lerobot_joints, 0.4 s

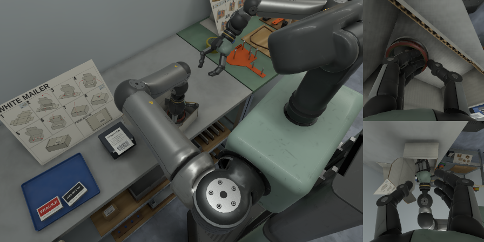R joints 94 77 -98 109 -54 34 -53, 488 -261 221, 8 72 -69, -99 -3 -14, 46, tips 0 -33 145, 23 31 147, 0 31 146, -23 31 147. L joints 92 -6 -117 81 -66 2 121, 500 -60 35, 8 5 -100, -56 83 0, 2, tips 0 16 145, 23 -15 146, 0 -4 145, -23 -10 146. Torso joints 773. Base. Camera 37 375 961, 39 -40 -83, -73 -68 -2
{"right_j1.pos": 93.9, "right_j2.pos": 77.4, "right_j3.pos": -97.7, "right_j4.pos": 109.1, "right_j5.pos": -53.7, "right_j6.pos": 34.1, "right_j7.pos": -53.3, "right_grip.pos": 36, "right_thumb_x.pos": 0.0, "right_thumb_y.pos": -32.7, "right_thumb_z.pos": 144.9, "right_index_x.pos": 23.0, "right_index_y.pos": 30.9, "right_index_z.pos": 146.8, "right_middle_x.pos": 0.0, "right_middle_y.pos": 30.5, "right_middle_z.pos": 146.4, "right_ring_x.pos": -23.0, "right_ring_y.pos": 30.9, "right_ring_z.pos": 146.5, "left_j1.pos": 92.3, "left_j2.pos": -5.6, "left_j3.pos": -117.0, "left_j4.pos": 80.8, "left_j5.pos": -66.1, "left_j6.pos": 1.7, "left_j7.pos": 121.0, "left_grip.pos": 2, "left_thumb_x.pos": 0.0, "left_thumb_y.pos": 16.0, "left_thumb_z.pos": 144.7, "left_index_x.pos": 23.0, "left_index_y.pos": -14.6, "left_index_z.pos": 146.5, "left_middle_x.pos": 0.0, "left_middle_y.pos": -4.1, "left_middle_z.pos": 144.5, "left_ring_x.pos": -23.0, "left_ring_y.pos": -10.1, "left_ring_z.pos": 145.7, "t1.pos": 772.8, "forward.pos": 0.0, "left.pos": 0.0, "turn_left.pos": 0.0}

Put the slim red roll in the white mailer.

{"right_j1.pos": 93.9, "right_j2.pos": 77.3, "right_j3.pos": -97.7, "right_j4.pos": 109.0, "right_j5.pos": -53.8, "right_j6.pos": 34.2, "right_j7.pos": -53.3, "right_grip.pos": 36, "right_thumb_x.pos": 0.0, "right_thumb_y.pos": -32.4, "right_thumb_z.pos": 145.2, "right_index_x.pos": 23.0, "right_index_y.pos": 31.0, "right_index_z.pos": 146.9, "right_middle_x.pos": 0.0, "right_middle_y.pos": 30.2, "right_middle_z.pos": 146.8, "right_ring_x.pos": -23.0, "right_ring_y.pos": 30.3, "right_ring_z.pos": 146.9, "left_j1.pos": 92.4, "left_j2.pos": -5.4, "left_j3.pos": -116.9, "left_j4.pos": 80.9, "left_j5.pos": -66.2, "left_j6.pos": 1.9, "left_j7.pos": 120.9, "left_grip.pos": 3, "left_thumb_x.pos": 0.0, "left_thumb_y.pos": 17.2, "left_thumb_z.pos": 144.7, "left_index_x.pos": 23.0, "left_index_y.pos": -15.7, "left_index_z.pos": 146.5, "left_middle_x.pos": 0.0, "left_middle_y.pos": -4.6, "left_middle_z.pos": 144.6, "left_ring_x.pos": -23.0, "left_ring_y.pos": -11.1, "left_ring_z.pos": 145.7, "t1.pos": 772.5, "forward.pos": 0.1, "left.pos": 0.1, "turn_left.pos": 0.0}
